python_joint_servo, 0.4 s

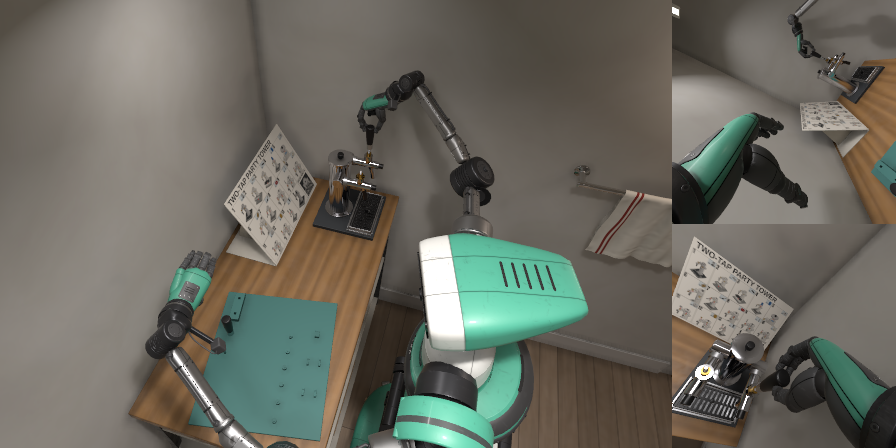R joints 92 90 -51 63 87 -86 -20, 408 -684 1149, 1 0 -100, 99 -13 1, 20, tips 15 30 124, 24 65 125, 6 64 125, -10 43 56, -22 42 51. L joints 89 30 -57 66 122 -60 -76, 642 29 1161, 42 -50 -76, 14 86 -49, 96, tips 15 12 123, 21 -106 124, 4 -106 125, -13 -107 122, -28 -104 102. Torso joints 250. Base. Camera 169 502 2084, 18 -62 -76, -95 -30 2
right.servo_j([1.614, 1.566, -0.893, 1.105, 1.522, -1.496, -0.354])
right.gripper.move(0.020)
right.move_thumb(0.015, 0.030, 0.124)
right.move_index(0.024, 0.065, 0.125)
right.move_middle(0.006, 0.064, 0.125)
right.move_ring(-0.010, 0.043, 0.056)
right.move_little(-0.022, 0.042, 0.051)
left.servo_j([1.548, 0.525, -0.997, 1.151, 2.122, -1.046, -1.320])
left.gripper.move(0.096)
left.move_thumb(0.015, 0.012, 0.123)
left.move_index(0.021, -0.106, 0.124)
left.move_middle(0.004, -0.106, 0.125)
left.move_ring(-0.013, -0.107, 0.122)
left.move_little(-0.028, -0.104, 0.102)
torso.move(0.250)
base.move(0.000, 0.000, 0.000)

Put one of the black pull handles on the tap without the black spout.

right.servo_j([1.604, 1.573, -0.901, 1.110, 1.534, -1.482, -0.354])
right.gripper.move(0.005)
right.move_thumb(0.017, 0.045, 0.119)
right.move_index(0.023, 0.056, 0.122)
right.move_middle(0.006, 0.057, 0.122)
right.move_ring(-0.010, 0.042, 0.055)
right.move_little(-0.021, 0.041, 0.051)
